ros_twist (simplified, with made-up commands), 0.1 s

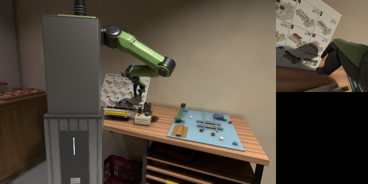R 304 -353 959, 10 -1 -100, 69 -72 7, 22, tips 15 21 125, 15 72 126, 6 43 74, -10 40 66. Base. Camera -941 -207 1235, 97 -11 -20, -11 -99 4

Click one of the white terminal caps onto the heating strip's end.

twist: {linear: {x: 0.051, y: -0.192, z: 0.060}, angular: {x: -0.34, y: -0.11, z: -0.92}}
gripper: {position: 0.022}
thumb: {thumb_x: -0.001, thumb_y: 0.048, thumb_z: 0.000}
index: {index_x: 0.000, index_y: 0.000, index_z: 0.000}
middle: {middle_x: 0.000, middle_y: 0.010, middle_z: 0.010}
ring: {ring_x: 0.000, ring_y: -0.010, ring_z: 0.004}
cmd_vel: {linear: {x: 0.000, y: 0.000}, angular: {z: 0.00}}
